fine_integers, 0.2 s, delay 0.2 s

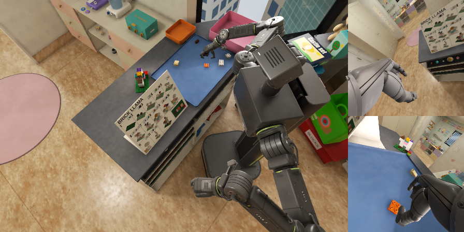R 137 -556 79, 4 17 -98, 98 -22 1, 28, tips 13 11 91, 13 68 92, 6 36 62, -8 34 55, -18 33 50. L 380 299 361, 0 0 -100, -97 26 0, 30, tips 13 -10 104, 12 -69 105, 5 -37 63, -8 -34 55, -17 -32 50. Base. Camera 454 389 1157, -2 -45 -89, -99 15 -6
13709,-55611,7896,-23603,-18979,-2125,2834,1310,1112,9050,1283,6791,9178,554,3622,6249,-798,3351,5537,-1768,3289,4986,38017,29923,36116,19122,-24869,18,3005,1266,-993,10419,1235,-6857,10548,536,-3659,6272,-823,-3364,5512,-1749,-3242,5005,0,0,0

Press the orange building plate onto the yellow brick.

13787,-55725,2843,-23609,-18976,-2126,2834,1289,1061,9091,1256,6801,9177,553,3614,6250,-800,3353,5550,-1719,3294,5020,38018,29927,36113,19117,-24863,17,3019,1209,-987,10493,1237,-6868,10549,538,-3658,6280,-825,-3368,5448,-1724,-3246,5017,-1,-4,3
